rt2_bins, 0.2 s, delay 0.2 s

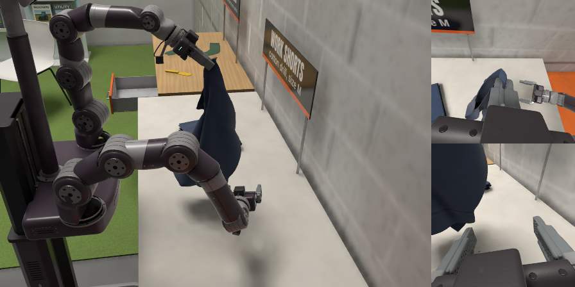R 568 -75 988, 33 90 -28, 94 -29 18, 94. L 467 85 1382, 77 -15 -62, -20 -98 -1, 4. Base. Camera 289 -1103 1857, 14 83 -54, 99 -16 2

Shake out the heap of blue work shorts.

0 118 130 123 132 137 139 0 128 128 128 128 128 128 239 128 128 128
